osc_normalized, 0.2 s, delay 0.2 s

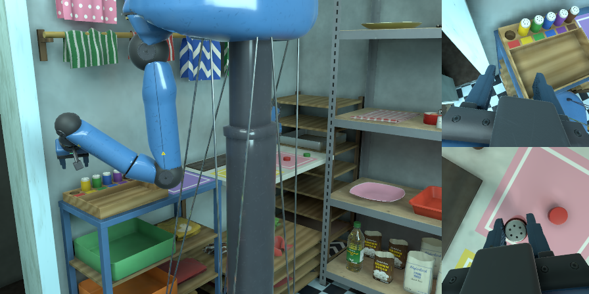R 334 -731 812, 27 -33 -90, -77 -63 0, 34. L 388 309 936, 61 -36 -71, -50 -86 0, 60. Base. Camera -889 970 1323, 66 -71 -24, -74 -68 -1

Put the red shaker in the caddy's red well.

[0.041, 0.117, 0.147, -0.002, -0.001, 0.070, 0.99, 0.000, 0.000, 0.000, 0.000, 0.000, 0.000, -0.28, 0.000, 0.000, 0.000]
